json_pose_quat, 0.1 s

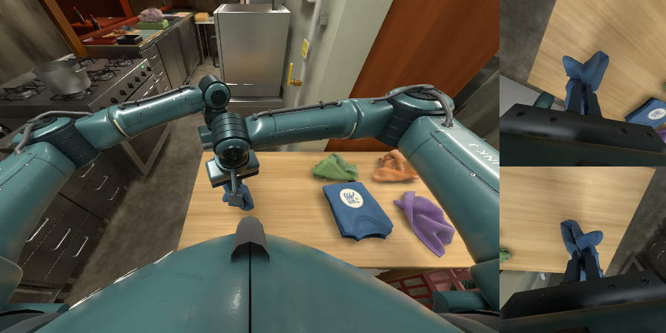R 374 44 1027, 21 5 -98, -35 94 -2, 10. L 468 78 1027, -7 -1 -100, 35 -94 -1, 7. Base. Head 0 49. Camera 108 0 1408, 66 0 -75, 0 -100 0
{"right": {"position": [0.374, 0.044, 1.027], "rotation": [0.109, -0.176, 0.978, 0.008], "gripper": 0.010}, "left": {"position": [0.468, 0.078, 1.027], "rotation": [0.001, 0.984, 0.176, -0.037], "gripper": 0.007}, "base": [0.000, 0.000, 0.000], "head": [0.001, 0.851]}

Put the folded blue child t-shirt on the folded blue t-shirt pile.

{"right": {"position": [0.379, 0.034, 1.027], "rotation": [0.108, -0.226, 0.968, 0.014], "gripper": 0.006}, "left": {"position": [0.469, 0.078, 1.027], "rotation": [0.003, 0.973, 0.227, -0.033], "gripper": 0.005}, "head": [0.002, 0.851]}
